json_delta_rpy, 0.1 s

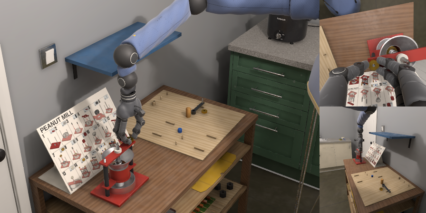R 854 -150 1005, 0 0 -100, 74 67 0, 18, tips 0 -21 176, 15 19 177, -15 21 178. Base. Camera 714 1521 2129, 1 -86 -51, -100 0 -1

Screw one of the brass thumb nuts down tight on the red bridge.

{"arm": {"position": {"x": 0.3, "y": 0.0, "z": 0.5}, "rotation": {"roll": 0.0, "pitch": -0.2, "yaw": 0.6}, "grip": 0.02, "thumb": {"thumb_x": 0.0, "thumb_y": -5.0, "thumb_z": 2.1}, "index": {"index_x": 0.0, "index_y": 3.1, "index_z": 1.0}, "middle": {"middle_x": 0.0, "middle_y": 4.2, "middle_z": 1.4}}}
